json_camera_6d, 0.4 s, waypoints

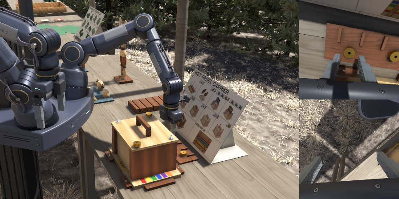R -292 46 1074, -3 91 41, 27 -39 88, 110. L 89 147 1602, -2 91 41, 50 36 -79, 35. Base. Camera 1629, 2 -91 -41
{"right": {"position": [-0.292, 0.046, 1.074], "rotation": [-0.962, -0.133, 0.238, 0.271, -0.387, 0.881], "gripper": 0.110}, "left": {"position": [0.089, 0.147, 1.602], "rotation": [0.868, -0.183, 0.462, 0.497, 0.364, -0.788], "gripper": 0.035}, "base": [0.000, 0.000, 0.000]}

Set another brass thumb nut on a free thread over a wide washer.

{"right": {"position": [-0.292, 0.046, 1.074], "rotation": [-0.962, -0.133, 0.238, 0.271, -0.387, 0.881], "gripper": 0.110}, "left": {"position": [0.088, 0.182, 1.617], "rotation": [0.867, -0.183, 0.464, 0.498, 0.363, -0.788], "gripper": 0.035}, "base": [0.000, 0.000, 0.000]}
